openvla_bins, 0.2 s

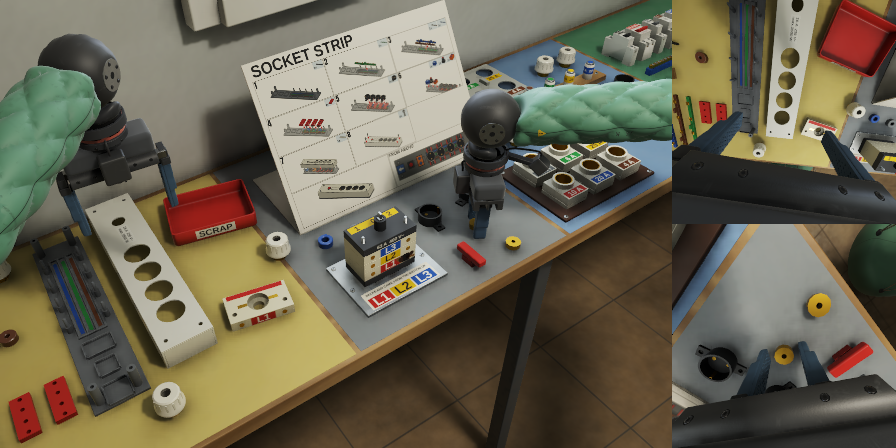R 243 -3 1078, 5 74 67, 1 67 -74, 40. L -284 -19 859, 5 74 67, 89 -34 31, 110. Camera 747, -5 -74 -67

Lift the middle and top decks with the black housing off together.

127 118 118 128 127 127 93 128 128 128 128 128 128 255
